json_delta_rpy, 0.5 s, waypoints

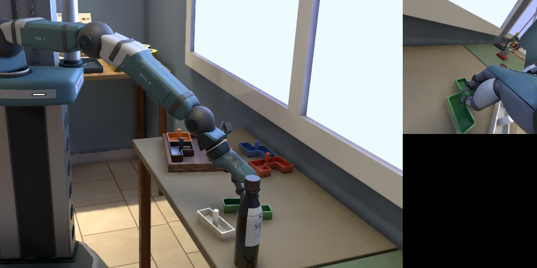R 464 675 45, -16 21 -96, 79 61 0, 7, tips 15 36 124, 24 58 125, 6 57 125. Base. Camera 1585 424 647, -93 11 -35, 10 99 4

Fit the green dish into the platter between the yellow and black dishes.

{"arm": {"position": {"x": 0.2, "y": 0.1, "z": 26.7}, "grip": 0.00, "thumb": {"thumb_x": 1.0, "thumb_y": 10.4, "thumb_z": -3.2}, "index": {"index_x": -1.0, "index_y": -5.0, "index_z": -2.0}, "middle": {"middle_x": -0.3, "middle_y": -4.3, "middle_z": -2.0}}}
